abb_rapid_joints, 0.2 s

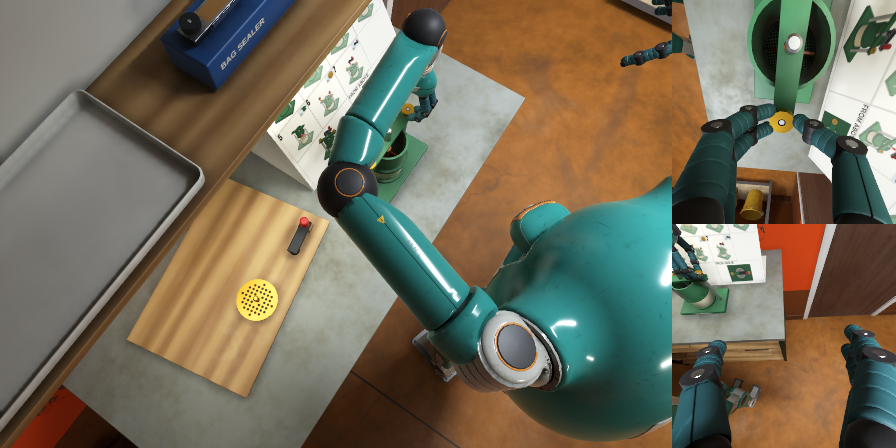R joints 4 73 68 136 104 -98 110, 319 -375 313, 66 25 -71, 35 -94 0, 126, tips 0 -75 146, 12 74 147, -12 74 147. L joints 108 35 -72 78 -83 94 90, 516 7 161, -1 -1 -100, 92 40 -1, 19, tips 0 18 145, 12 -17 146, -12 -19 146. Torso joints 454. Base. Camera 159 435 1048, 25 -17 -95, -58 -81 -1
T_ROB_R: MoveAbsJ [4.2,73.3,68.4,136.1,103.8,-98.4,110.3], vmax, fine, tool0;
T_ROB_R: g_MoveTo 126.1;
T_ROB_R: Set_thumb [0.0,-74.9,145.6];
T_ROB_R: Set_index [11.5,73.7,146.7];
T_ROB_R: Set_middle [-11.5,73.7,146.7];
T_ROB_L: MoveAbsJ [108.1,34.6,-71.8,77.8,-83.3,94.1,90.1], vmax, fine, tool0;
T_ROB_L: g_MoveTo 18.8;
T_ROB_L: Set_thumb [0.0,17.9,144.9];
T_ROB_L: Set_index [11.5,-17.1,146.1];
T_ROB_L: Set_middle [-11.5,-18.9,146.3];
Set_torso [454.4];
Set_base [0.0,0.0,0.0];

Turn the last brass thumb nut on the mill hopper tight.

T_ROB_R: MoveAbsJ [4.3,73.4,68.4,136.1,103.8,-98.4,110.4], vmax, fine, tool0;
T_ROB_R: Set_index [11.5,73.6,146.8];
T_ROB_R: Set_middle [-11.5,73.6,146.8];
T_ROB_L: MoveAbsJ [107.4,34.4,-70.7,77.8,-84.3,94.6,60.2], vmax, fine, tool0;
T_ROB_L: g_MoveTo 3.8;
T_ROB_L: Set_thumb [0.0,9.3,142.2];
T_ROB_L: Set_index [11.5,-10.3,144.2];
T_ROB_L: Set_middle [-11.5,-10.9,144.4];
Set_base [0.1,0.0,0.0];
